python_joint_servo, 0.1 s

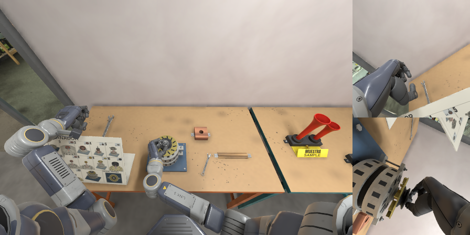R joints -45 12 -20 70 -75 -61 13, 472 60 177, 76 -58 -30, 60 80 1, 6, tips 15 32 124, 16 60 125, 7 45 62, -10 43 55, -22 41 51. L joints 31 17 11 110 35 -78 -36, 492 390 332, 41 0 -91, -91 0 -41, 9, tips 17 -30 106, 18 -64 108, 7 -44 74, -10 -40 66, -21 -39 60. Torso joints 803. Base. Head 0 50. Camera 109 1 810, 64 0 -77, 0 -100 0
right.servo_j([-0.777, 0.211, -0.349, 1.228, -1.308, -1.071, 0.227])
right.gripper.move(0.006)
right.move_thumb(0.015, 0.032, 0.124)
right.move_index(0.016, 0.060, 0.125)
right.move_middle(0.007, 0.045, 0.062)
right.move_ring(-0.010, 0.043, 0.055)
right.move_little(-0.022, 0.041, 0.051)
left.servo_j([0.549, 0.299, 0.198, 1.915, 0.613, -1.360, -0.620])
left.gripper.move(0.009)
left.move_thumb(0.017, -0.030, 0.106)
left.move_index(0.018, -0.064, 0.108)
left.move_middle(0.007, -0.044, 0.074)
left.move_ring(-0.010, -0.040, 0.066)
left.move_little(-0.021, -0.039, 0.060)
torso.move(0.803)
base.move(0.000, 0.000, 0.000)
head.move(0.001, 0.872)

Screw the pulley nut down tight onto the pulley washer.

right.servo_j([-0.840, 0.316, -0.346, 1.106, -1.269, -1.244, 0.287])
right.gripper.move(0.000)
right.move_thumb(0.023, 0.072, 0.102)
right.move_index(0.024, 0.022, 0.104)
left.servo_j([0.548, 0.299, 0.197, 1.915, 0.611, -1.360, -0.619])
left.move_little(-0.021, -0.040, 0.060)
